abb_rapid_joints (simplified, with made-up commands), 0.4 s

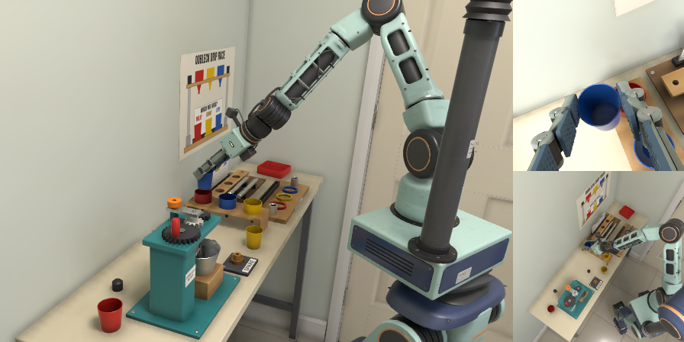R joints 15 36 46 123 -134 24 -62, 571 249 169, 63 31 -71, 43 -90 -1, 46. Torso joints 365. Camera -479 879 621, 74 -57 -34, -59 -81 7
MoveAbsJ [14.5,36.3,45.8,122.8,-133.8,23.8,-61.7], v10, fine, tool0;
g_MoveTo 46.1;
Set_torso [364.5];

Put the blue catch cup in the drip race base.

MoveAbsJ [21.7,35.6,44.5,126.5,-135.0,29.5,-54.9], v300, fine, tool0;
g_MoveTo 44.4;
